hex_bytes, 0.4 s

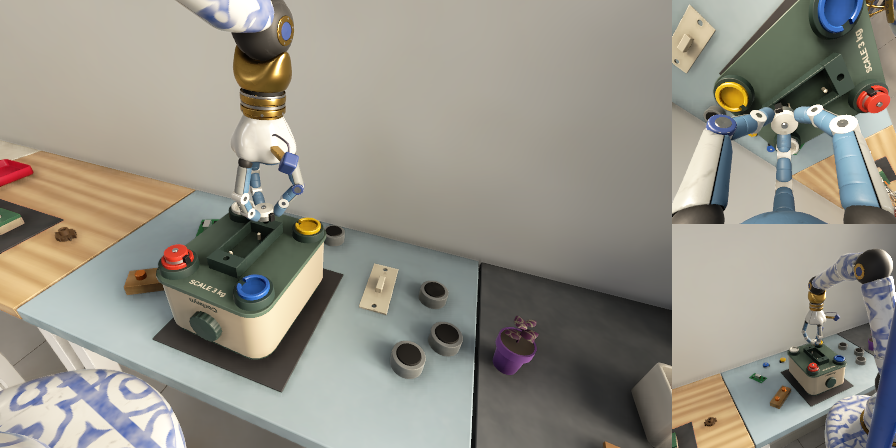R -101 292 463, -6 100 -1, -100 -6 1, 26, tips 0 -21 146, 19 11 146, -19 11 146. Base. Camera 495, 3 57 82, 100 -5 0

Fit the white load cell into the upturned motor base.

4F9A0381489682050EEB2800800800800800800800800800800800800
